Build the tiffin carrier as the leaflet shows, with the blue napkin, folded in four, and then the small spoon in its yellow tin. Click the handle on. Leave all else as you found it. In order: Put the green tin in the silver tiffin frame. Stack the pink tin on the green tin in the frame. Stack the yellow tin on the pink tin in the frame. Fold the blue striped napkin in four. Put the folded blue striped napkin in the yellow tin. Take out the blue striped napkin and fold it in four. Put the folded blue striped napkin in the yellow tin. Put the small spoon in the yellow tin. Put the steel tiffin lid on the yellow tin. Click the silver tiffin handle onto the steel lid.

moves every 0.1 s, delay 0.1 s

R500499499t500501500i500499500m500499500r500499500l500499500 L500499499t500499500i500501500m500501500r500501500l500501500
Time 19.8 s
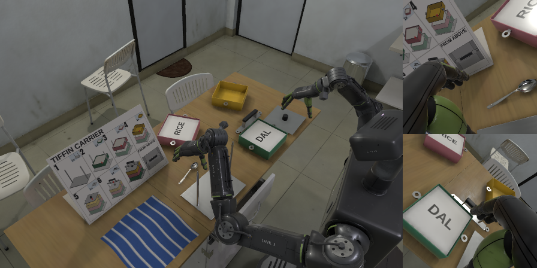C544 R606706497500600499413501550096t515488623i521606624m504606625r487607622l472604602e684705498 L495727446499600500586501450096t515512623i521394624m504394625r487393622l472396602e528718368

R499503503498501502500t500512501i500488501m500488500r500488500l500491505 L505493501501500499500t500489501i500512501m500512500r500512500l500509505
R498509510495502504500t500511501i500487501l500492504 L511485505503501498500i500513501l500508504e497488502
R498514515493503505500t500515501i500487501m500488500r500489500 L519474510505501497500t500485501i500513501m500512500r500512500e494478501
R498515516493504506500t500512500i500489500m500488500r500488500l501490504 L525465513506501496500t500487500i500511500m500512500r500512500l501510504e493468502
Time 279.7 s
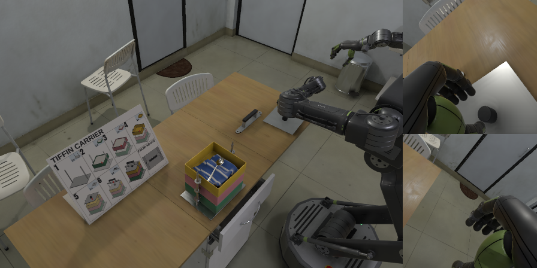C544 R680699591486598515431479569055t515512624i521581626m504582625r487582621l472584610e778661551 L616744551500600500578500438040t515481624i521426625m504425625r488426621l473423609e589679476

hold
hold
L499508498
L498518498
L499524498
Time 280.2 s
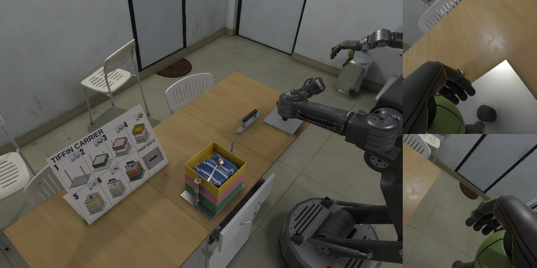C544 R680699591486598515431479569055t515512624i521581626m504582625r487582621l472584610e778661551 L616748551500600500578500438040t515481624i521426625m504425625r488426621l473423609e589682475

L500523499
L500521499
L500517499e505507502
L500509498
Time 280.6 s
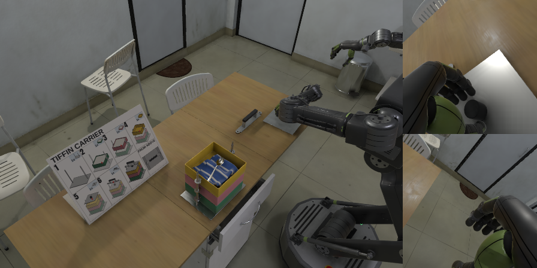C544 R680699591486598515431479569055t515512624i521581626m504582625r487582621l472584610e778661551 L616757551500600500578500438040t515481624i521426625m504425625r488426621l473423609e591687476

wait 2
L499499499
hold
Lt500495500i500504500m500504500r500504500l500505500
hold
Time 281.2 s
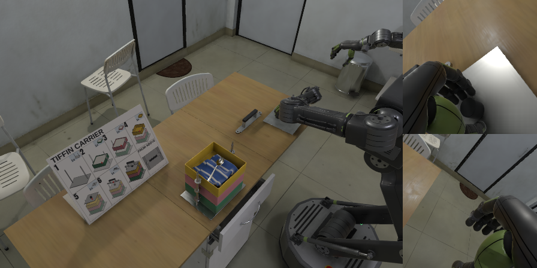C544 R680699591486598515431479569055t515512624i521581626m504582625r487582621l472584610e778661551 L616758551500600500578500438040t515481624i521426625m504425625r488426621l473423609e591687476

Lm500504500r500504500l500505500
Lt500496500i500504500m500504500r500504500l500505500
Lt500497500m500504500r500504500l500505500
Lt500497500i500503500m500504500r500504500l500505500
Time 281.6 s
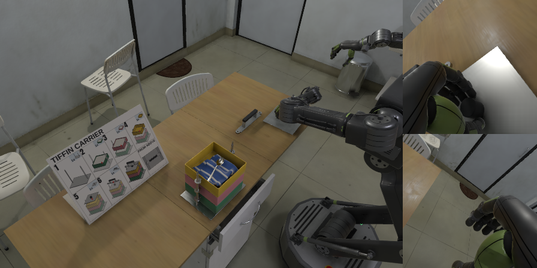C544 R680699591486598515431479569055t515512624i521581626m504582625r487582621l472584610e778661551 L616758551500600500578500438029t515475624i521431625m504431625r488431621l472430609e591687476

Lt500497500i500503500m500504500r500504500l500505500
Lt500496500i500503500m500504500r500504500l500505500
Lt500501500i500503500m500504500r500504500l500505500
Li500499500m500505500r500504500l500505500
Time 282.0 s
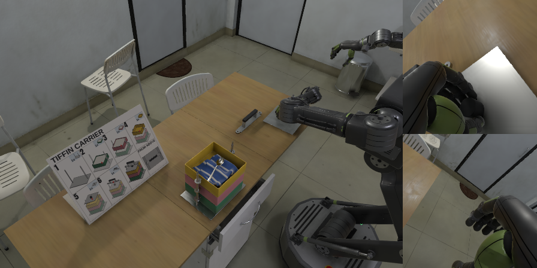C544 R680699591486598515431479569055t515512624i521581626m504582625r487582621l472584610e778661551 L616758551500600500578500438024t515473624i521434625m504435625r488436621l472437609e591687476

Lt500497499i500501500m501500500l500501500
Lt501490498i500502499l500499500
Lt501488497i500504499m500500499
Lt500491498i500503499
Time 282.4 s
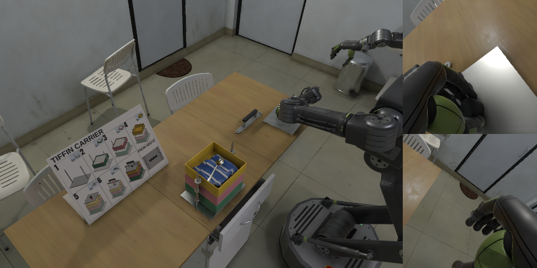C544 R680699591486598515431479569055t515512624i521581626m504582625r487582621l472584610e778661551 L616758551500600500578500438022t516471624i521434625m504435625r488439621l472438609e591687476

Li500505499m500503499
hold
Lt500492499
Lm500503499
Lt501491498i499505499m500504499
L500493498t501490498i499506499r500501500l500501500
L499483498m500505499
L494475493t501489497i500507498
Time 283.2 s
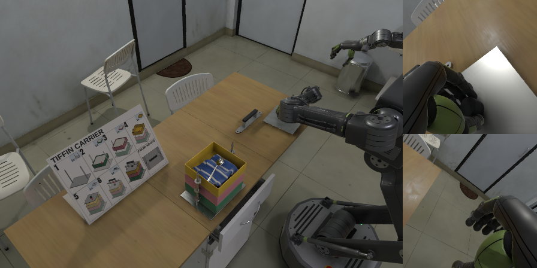C544 R680699591486598515431480569055t515512624i521581626m504582625r487582621l472584610e778661551 L615755551500600500578500438021t516471624i521434626m504436626r488440621l472439609e590685475

L488472484t500488497i500508498
L479472474e474481479
L472472467500501500500m501505498e470479471
L468472463e469480464
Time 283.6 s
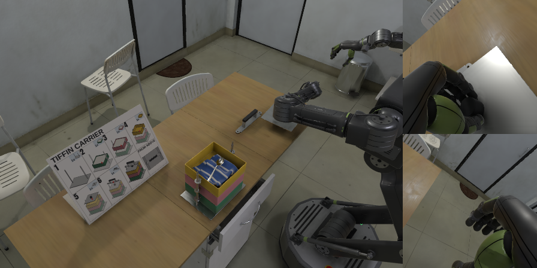C544 R680699591486598515431479569055t515512624i521581626m504582625r487582621l472584610e778661551 L607744541500600500578500438021t515471624i521435625m504436626r488440621l472439609e580678466

L468472463e472479462
L469473463499501500500
L469472463
L468472463500501500500
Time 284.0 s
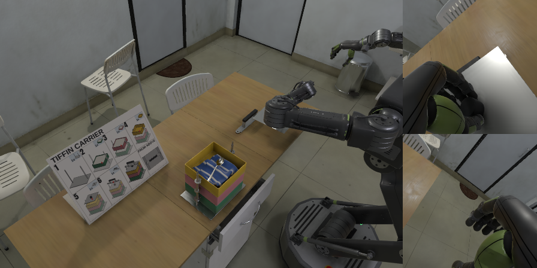C544 R680699591486598515431479569055t515512624i521581626m504582625r487582621l472584610e779661551 L594732525500600500577500437021t515471625i521435625m504436626r488440621l472439609e568670448

L468473463500501499500
L468473463e488481450
L468472463500501500500e493482449
L469472463e497485449
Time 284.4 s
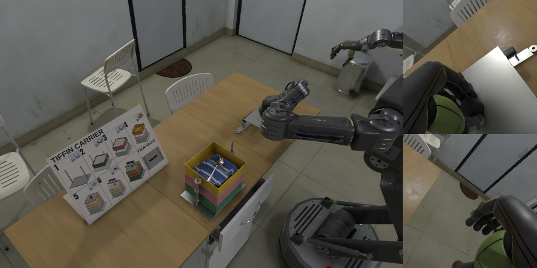C544 R680699590486598515431479569055t515512624i521581626m504582625r487582621l472584610e779661550 L580721510500600500577500436021t515471625i521435625m504436626r488440621l472439609e563662425

L469472463500501500500e501487449
L468473462e505489449
L468472463500501500500e508491450
L468473463
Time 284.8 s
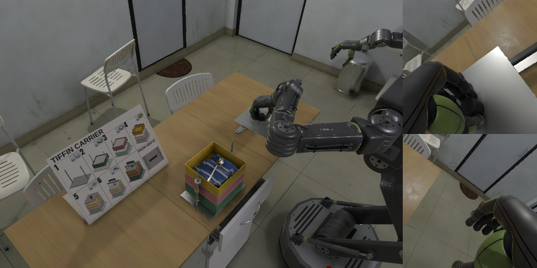C544 R680699590486598515431480569055t515512624i521581626m504582625r487582621l472584610e779661551 L566710494500600500576500435021t515471625i521435625m504436626r488440621l472439609e565658403

L468472463500501500500
L469473462
L468473463
L467477462500501500500
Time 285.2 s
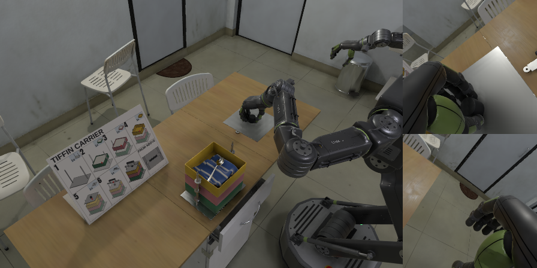C544 R680699590486598515431479569055t515512624i521581626m504582625r487582621l472584610e779661551 L553699478500600500575500434021t515471625i521435625m504436626r488440621l472439609e571658385

L466484461t502488497
L465490459500501500500
L465495458
L465498458499501500500
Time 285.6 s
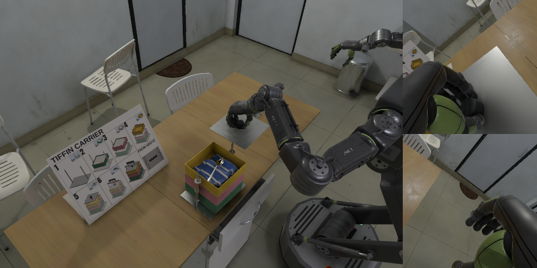C544 R680699590486598515431479569055t515512624i521581626m504582625r487582621l472584610e779661551 L538694461500600501574500433021t516471625i521435625m504436626r488440621l472439609e578660373

L465499459
L465500460500501501500
L466503461
L472507466
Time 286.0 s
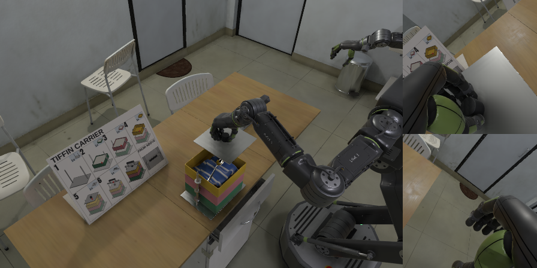C544 R680699590486598515431479569055t515512624i521581626m504582625r487582621l472584610e779661551 L522695444500600500573500432021t516471625i521435625m504436626r488440621l472439609e583662367

L481510477
L490509487
L496504495
hold
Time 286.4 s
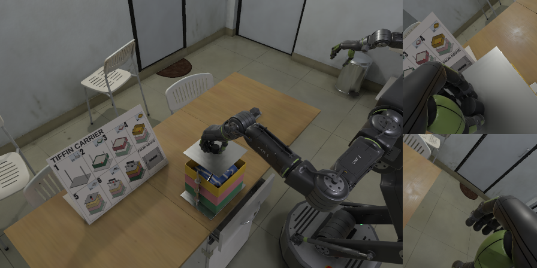C544 R680699590486598515431479569055t515512624i521581626m504582625r487582621l472584610e779661551 L516699437500600500573500432021t516471625i521435625m504436626r488440621l472439609e585663365

hold
L501498501500501500500
hold
L502502500t500488497
L505509500499502499500
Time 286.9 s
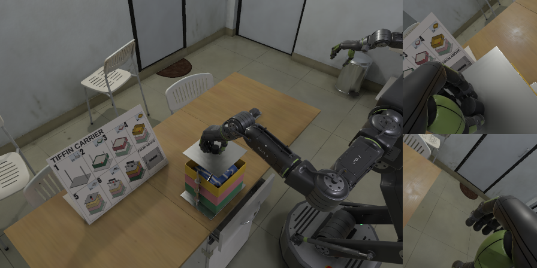C544 R680699590486598515431479569055t515512624i521581626m504582625r487582621l472584610e778661551 L516699437500600500573500431021t516471625i521435625m504436626r488440621l472439609e585663365

L506517500
L504523500
L501523500500501500500
L500518500
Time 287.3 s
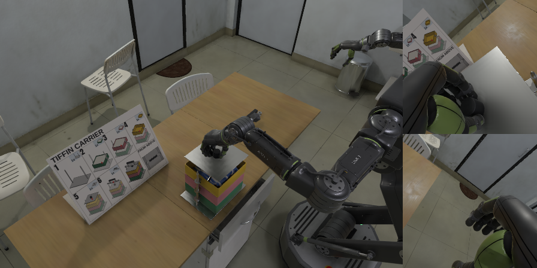C544 R680699590486598515431479569055t515512624i521581626m504582625r487582621l472584610e778661551 L518708437501600499571498430021t516471625i521435625m504436626r488440621l472439609e585663364

L501511500500500500500
L501504500
hold
hold
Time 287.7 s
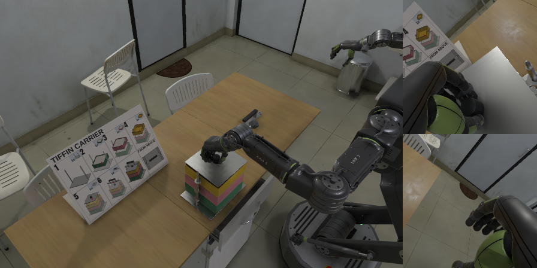C544 R680699590486598515431479569055t515512624i521581626m504582625r487582621l472584610e778661551 L518712437501600499571498429021t516471625i521435625m504436626r488440621l472439609e585663364

hold
hold
hold
L501498501
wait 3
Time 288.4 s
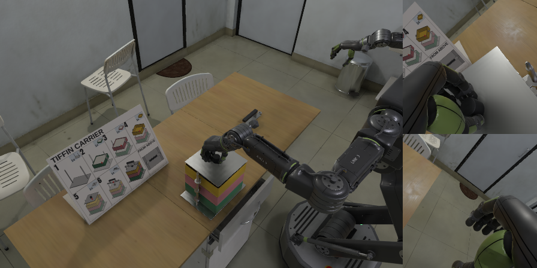C544 R680699590486598515431479569055t515512624i521581626m504582625r487582621l472584610e778661551 L518712437501600499571498429021t516471625i521435625m504436626r488440621l472439609e585663364

L501501499500499501500
L502505498m500506497
L502507498501499501500
L501506500
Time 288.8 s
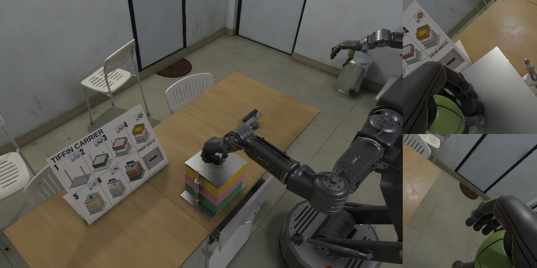C544 R680699590486598515431479569055t515512624i521581626m504582625r487582621l472584610e778661551 L518714437500600500572500430021t516471625i521435625m504436625r488440621l472439609e586663364

hold
L501502500
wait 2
L500495500
L500489500
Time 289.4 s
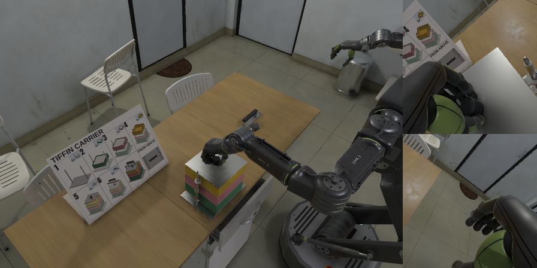C544 R680699590486598515431479569055t515512624i521581626m504582625r487582621l472584610e778661551 L518714437500600500572500431021t516471625i521435625m504436625r488440621l472439609e586663363

L500490501500500500500
L501494501
hold
L501498500
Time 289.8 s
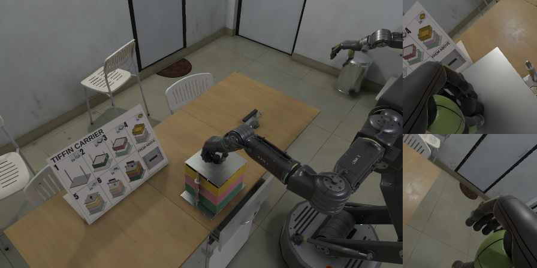C544 R680699590486598515431479569055t515512624i521581626m504582625r487582621l472584610e778661551 L518712437500600500572500431021t516471625i521435625m504436625r488440621l472439609e586663364

L501499500
L500502500
L500506501501500499500
L500508501
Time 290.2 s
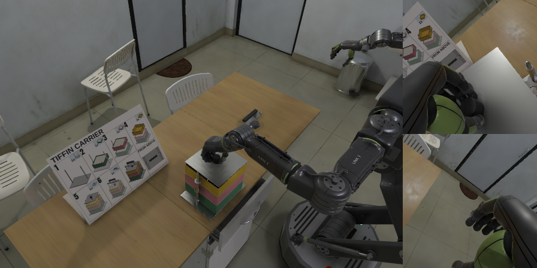C544 R680699590486598515431479569055t515512624i521581626m504582625r487582621l472584610e778661551 L518713437500600500572500431021t516471625i521435625m504436625r488440621l472439609e586663364

L500507500
hold
L501500500
hold
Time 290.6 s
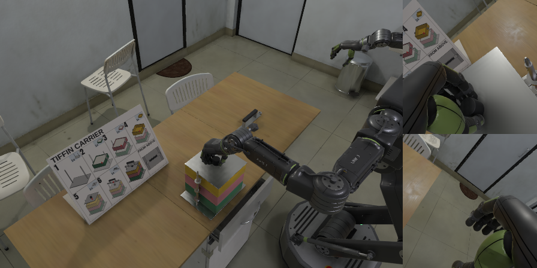C544 R680699590486598515431479569055t515512624i521581626m504582625r487582621l472584610e778661551 L518715437501600501572500431021t516471625i521435625m504436625r488440621l472439609e586663364

hold
L500500499500498500500
L499500499500496500500
L499500498500498500500
L500500498500501500500
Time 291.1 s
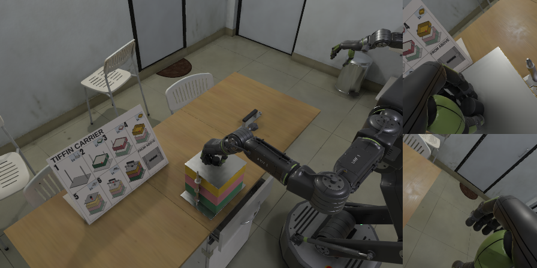C544 R680699590486598515431479569055t515512624i521581626m504582625r487582621l472584610e779661551 L518715437501600501574500433021t515471625i521435625m504436625r488440621l472439609e586663364

L501500498500504500500
L502500498500506500500
L503500499
L504500500
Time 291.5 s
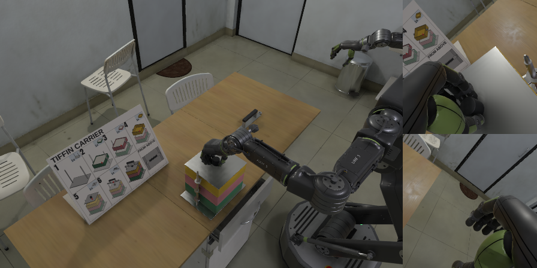C544 R680699590486598515431479569055t515512624i521581626m504582625r487582621l472584610e779661551 L518715436501600501570500428021t516471625i521434626m504436625r488440621l472439609e586663363

L504500502499496500500t499489497m500505499
L503500503499493499500
L502500504500495499500
L500500503500498500500
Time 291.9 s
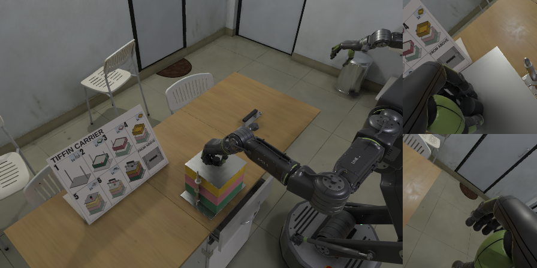C544 R680699590486598515431479569055t515512624i521581626m504582625r487582621l472584610e778661551 L519715437501600501574499433021t515471624i521435625m503436625r488440621l472439609e586663364

L499500502500502500500
L498500501500506500500
L497500500500507500500
L497500499500505500500
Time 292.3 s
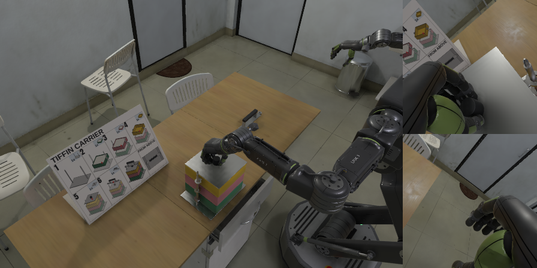C544 R680699590486598515431479569055t515512624i521581626m504582625r487582621l472584610e778661551 L518715437501600500570499429021t516472625i521435625m503437625r488440621l472439609e585663364

L498500498500500500500
L499500497500496500500
L501500498500496500500
L503500500
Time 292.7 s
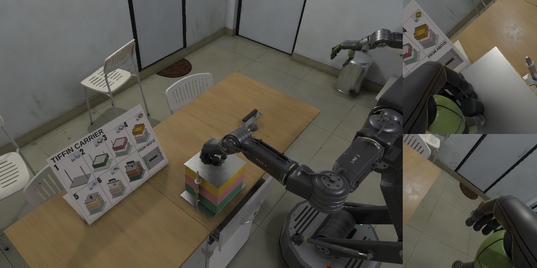C544 R680699590486598515431479569055t515512624i521581626m504582625r487582621l472584610e779661551 L518715437501600501572500430021t516472625i521435625m503437625r488440621l472439609e585663364

hold
hold
hold
L500499500
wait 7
Lt500491498i500505499m500503499
Lt500497500i500501500m500501500
Lt500501500i500499500m500499500r500499500l500499500
Lt500503500i500497500m500496500r500496500l500496500
Lt500505500i500495500m500495500r500494500l500494500
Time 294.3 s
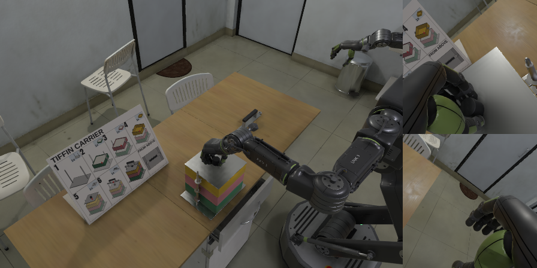C544 R680699590486598515431479569055t515512624i521581626m504582625r487582621l472584610e778661551 L518715437501600501572499431024t515473625i521434626m503435625r488439621l472438609e585663364

hold
Li500498500m500497500r500493500l500492500
Lt500500499l500494500
Lm501499500
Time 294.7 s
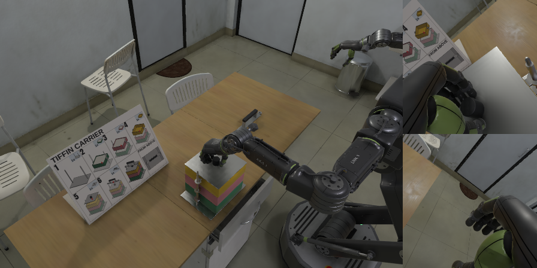C544 R680699590486598515431479569055t515512624i521581626m504582625r487582621l472584610e778661551 L518715437501600501572499431032t515477625i521430626m503430625r488431621l472429609e585663364

hold
L501498500t500504500i500496500m501496500r500495500l500495500
L501492500
L501485500m500496500
L501478500
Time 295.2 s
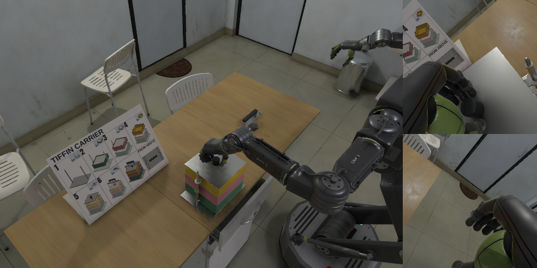C544 R680699590486598515431479569055t515512624i521581626m504582625r487582621l472584610e778661551 L518713437501600501572499431038t515480624i521427626m504427626r488426621l472424609e586663364

L501474500
L501475500
L500480501
L500489501
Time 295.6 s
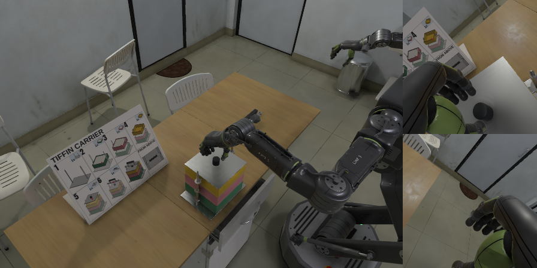C544 R680699590486598515431479569055t515512624i521581626m504582625r487582621l472584610e778661551 L518703437501600501572500431040t515480624i521426626m504425626r488425621l472423609e585663364

L500496500
hold
hold
L506498511t500499500i500501500m500501500r500501500l500501500
